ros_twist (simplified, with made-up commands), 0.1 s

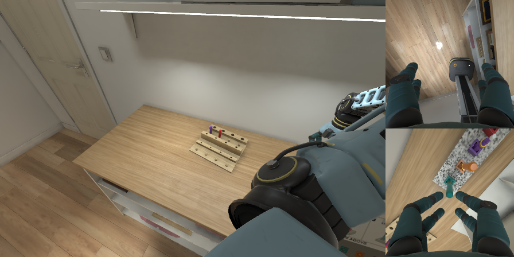R 12 -723 157, 0 0 -100, -86 50 0, 21, tips 18 -19 131, 19 18 131, -19 18 131, -19 -18 131. L 509 213 341, 0 0 -100, 0 -100 0, 112, tips 19 66 131, 19 -66 131, -19 -66 131, -19 66 131. Base. Head -46 41. Camera 111 -62 634, 52 -54 -66, -72 -70 0

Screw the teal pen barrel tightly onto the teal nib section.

right_twist: {linear: {x: -0.039, y: 0.001, z: -0.008}, angular: {x: 0.00, y: -0.01, z: 2.10}}
right_gripper: {position: 0.021}
right_thumb: {thumb_x: 0.000, thumb_y: 0.000, thumb_z: 0.000}
right_index: {index_x: 0.000, index_y: 0.000, index_z: 0.000}
right_middle: {middle_x: 0.000, middle_y: 0.000, middle_z: 0.000}
right_ring: {ring_x: 0.000, ring_y: 0.000, ring_z: 0.000}
left_twist: {linear: {x: 0.000, y: 0.000, z: 0.000}, angular: {x: 0.00, y: 0.00, z: 0.00}}
left_gripper: {position: 0.112}
left_thumb: {thumb_x: 0.000, thumb_y: 0.000, thumb_z: 0.000}
left_index: {index_x: 0.000, index_y: 0.000, index_z: 0.000}
left_middle: {middle_x: 0.000, middle_y: 0.000, middle_z: 0.000}
left_ring: {ring_x: 0.000, ring_y: 0.000, ring_z: 0.000}
cmd_vel: {linear: {x: 0.000, y: 0.000}, angular: {z: 0.00}}
head: {pan: 0.00, tilt: 0.00}
